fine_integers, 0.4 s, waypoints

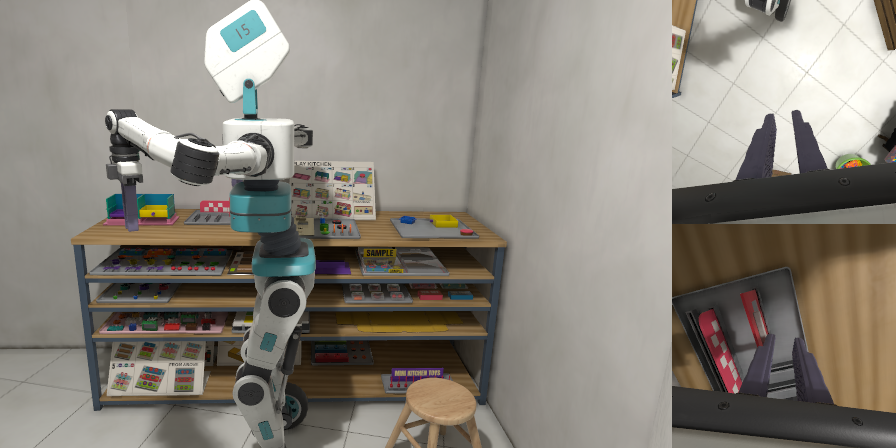R 185 -590 146, 1 0 -100, 41 91 0, 24. L 351 330 240, 0 0 -100, -48 88 0, 22. Base. Camera -56 1541 565, -10 -96 -26, -100 9 2
18506,-58972,14620,6610,30645,3,2396,35101,33046,23989,-7809,30416,53,2186,0,0,0

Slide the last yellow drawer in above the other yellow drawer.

18625,-58935,14600,6594,30645,-7,2396,35027,33131,23991,-7814,30411,40,2186,-3954,14,-6
